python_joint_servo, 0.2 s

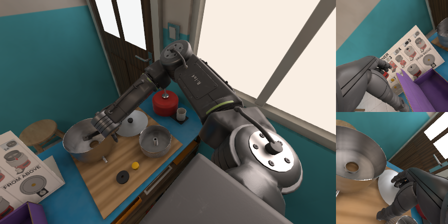R joints 97 34 -123 111 48 -74 116, 520 -149 155, -1 -1 -100, 91 -41 0, 71, tips 13 -2 105, 17 82 106, 3 81 106, -10 81 102, -24 82 89. L joints 143 86 -127 125 78 -72 40, 451 347 363, 0 0 -100, -100 0 0, 81, tips 13 10 103, 18 -89 104, 3 -90 105, -11 -90 102, -24 -88 86. Torso joints 817. Base. Head -47 47. Camera 108 -57 667, 46 -50 -73, -73 -68 0
right.servo_j([1.699, 0.588, -2.140, 1.938, 0.831, -1.291, 2.026])
right.gripper.move(0.071)
right.move_thumb(0.013, -0.002, 0.105)
right.move_index(0.017, 0.082, 0.106)
right.move_middle(0.003, 0.081, 0.106)
right.move_ring(-0.010, 0.081, 0.102)
right.move_little(-0.024, 0.082, 0.089)
left.servo_j([2.492, 1.501, -2.221, 2.179, 1.364, -1.254, 0.704])
left.gripper.move(0.081)
left.move_thumb(0.013, 0.010, 0.103)
left.move_index(0.018, -0.089, 0.104)
left.move_middle(0.003, -0.090, 0.105)
left.move_ring(-0.011, -0.090, 0.102)
left.move_little(-0.024, -0.088, 0.086)
torso.move(0.817)
base.move(0.000, 0.000, 0.000)
head.move(-0.821, 0.820)

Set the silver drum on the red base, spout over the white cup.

right.servo_j([1.682, 0.408, -2.097, 1.815, 0.865, -1.233, 1.943])
right.move_ring(-0.010, 0.082, 0.102)
left.servo_j([2.497, 1.498, -2.216, 2.175, 1.374, -1.260, 0.701])
torso.move(0.813)
